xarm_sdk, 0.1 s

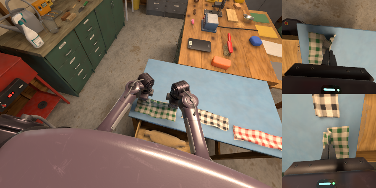R 483 -78 958, 10 0 -99, -99 0 -10, 2. L 484 89 957, 11 0 -99, 99 0 11, 2. Base. Camera 121 18 1618, 50 14 -86, 27 -96 0
right.set_servo_cartesian([482.8, -78.3, 957.9, -174.1, 0.1, -90.2])
right.set_gripper_position(19)
left.set_servo_cartesian([483.6, 89.1, 957.1, 173.8, -0.2, 89.8])
left.set_gripper_position(19)
base.move(0.0, 0.0, 0.0)

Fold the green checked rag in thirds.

right.set_servo_cartesian([481.8, -78.3, 957.5, -173.9, 0.2, -90.2])
right.set_gripper_position(43)
left.set_servo_cartesian([482.7, 89.7, 956.8, 173.8, -0.3, 89.8])
left.set_gripper_position(40)
base.move(0.1, 0.1, 0.0)
